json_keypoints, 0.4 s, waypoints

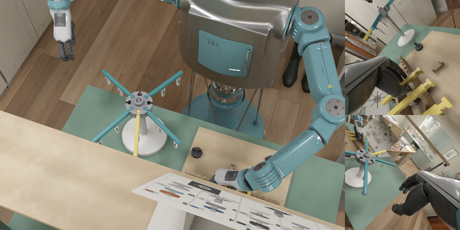R 426 -420 333, 0 0 -100, 94 34 0, 44, tips 15 17 124, 22 76 125, 4 76 125. L 582 163 75, 6 0 -100, -3 100 0, 19, tips 15 -30 124, 21 -64 125, 4 -64 125. Base. Camera 1098 232 1400, -46 -21 -86, -38 92 -2
{"right": {"points": [425.9, -419.5, 453.0, 396.4, -430.6, 333.0, 456.1, -408.7, 333.1], "thumb": [14.7, 17.3, 124.1], "index": [21.6, 75.7, 125.2], "middle": [4.3, 76.0, 125.4]}, "left": {"points": [574.8, 163.3, 194.9, 581.1, 182.5, 75.0, 582.4, 143.4, 75.2], "thumb": [14.6, -29.6, 124.0], "index": [21.2, -64.0, 125.4], "middle": [3.9, -63.5, 125.3]}, "base": [0.0, 0.0, 0.000]}

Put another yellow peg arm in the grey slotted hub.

{"right": {"points": [425.9, -418.9, 452.4, 396.0, -429.9, 332.3, 456.4, -408.0, 332.4], "thumb": [14.7, 16.7, 124.1], "index": [21.6, 75.3, 125.1], "middle": [3.8, 75.5, 125.0]}, "left": {"points": [575.4, 162.9, 194.9, 581.2, 176.9, 75.1, 582.2, 149.0, 75.1], "thumb": [15.6, -36.1, 124.5], "index": [21.2, -59.0, 125.4], "middle": [3.9, -58.5, 125.3]}, "base": [0.1, 0.4, 0.001]}
